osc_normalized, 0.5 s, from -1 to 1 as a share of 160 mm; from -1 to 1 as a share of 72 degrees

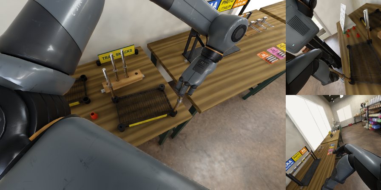R 467 -345 410, 59 61 -53, 72 -69 0, 96, tips 17 -13 122, 29 106 123, 6 107 125, -18 107 121. L 436 28 237, 3 0 -100, 97 -24 3, 19, tips 17 -29 124, 25 -64 124, 6 -65 125, -13 -40 66. Base. Camera 112 33 643, 46 25 -85, 47 -88 0

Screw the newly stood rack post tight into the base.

[0.000, 0.000, 0.000, 0.000, 0.000, 0.000, -1.00, 0.000, 0.000, 0.000, 0.000, 0.000, 0.000, 0.000, 0.000, 0.000, 0.000, 0.000, 0.000, -0.004, 0.009, 0.000, -0.021, -0.001, 0.818, 0.60, 0.000, 0.000, 0.000, 0.000, 0.000, 0.000, 0.000, 0.000, 0.000, 0.000, 0.000, 0.000, 0.000, 0.000, 0.000]
